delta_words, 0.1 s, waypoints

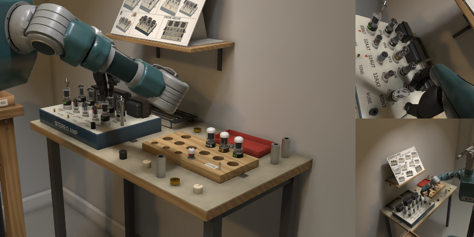R -241 399 1493, 11 99 -2, 16 0 99, 33, tips 15 23 125, 24 72 126, 6 70 125, -10 41 58, -22 41 52. Base. Camera 1361, 0 31 95, 100 -1 0

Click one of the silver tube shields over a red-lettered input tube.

R right 43 up 29 near 42 ccw 4 tipleft 5 open 8t500496500i500503500m500504500r500499504l501498506 B500501500
